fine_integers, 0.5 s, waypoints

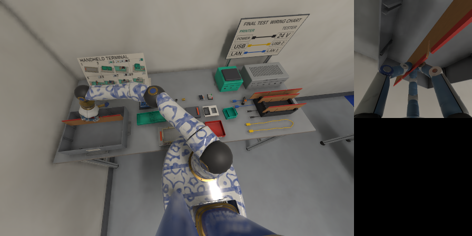R 403 619 114, -1 42 -91, -100 1 1, 0, tips 0 -10 146, 5 3 145, -5 3 146. Base. Head -7 63. Camera 3 143 786, 45 -6 -89, -13 -99 0
40336,61871,11432,-19710,20022,4462,0,0,-1007,14564,518,267,14544,-472,277,14571,0,0,0,-1270,10988

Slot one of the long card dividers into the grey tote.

40352,61864,6991,-19704,20022,4462,2975,0,1430,12988,-2339,-1341,11901,2429,-1383,11827,0,13,0,-1257,10984
